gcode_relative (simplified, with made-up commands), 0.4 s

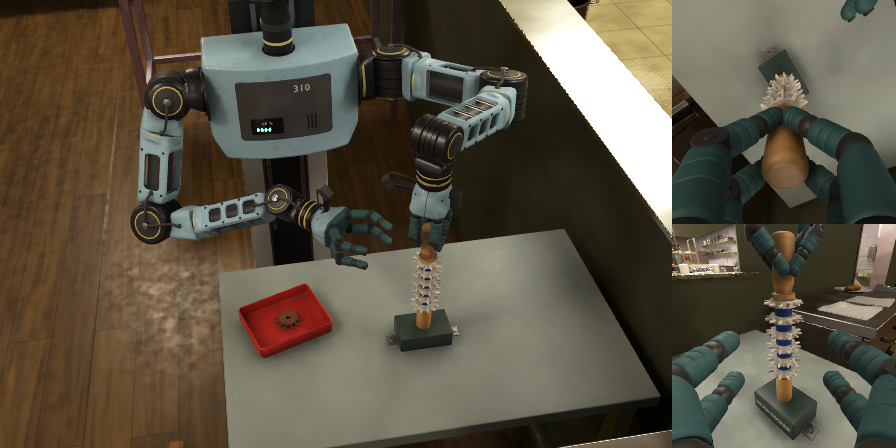R 424 130 188, 71 70 -1, 70 -71 0, 66, tips 19 -41 131, 19 41 131, -19 41 131, -19 -42 131. L 509 214 261, 0 0 -100, -85 53 0, 0, tips 19 5 130, 19 -7 131, -19 -5 131, -19 7 131. Base. Camera 1501 -85 1200, -75 10 -66, 16 99 -3

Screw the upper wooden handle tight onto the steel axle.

T1 G91 G1 X0.0 Y0.0 Z0.0 A0.0 B0.0 C0.0 S66.5
T2 G91 G1 X0.3 Y-0.1 Z0.8 A0.0 B0.1 C28.3 S14.0
T2 M100 (thumb) -0.2 14.2 3.8
T2 M100 (index) 0.0 -18.5 5.5
T2 M100 (middle) 0.0 -20.3 6.3
T2 M100 (ring) 0.0 18.3 5.6
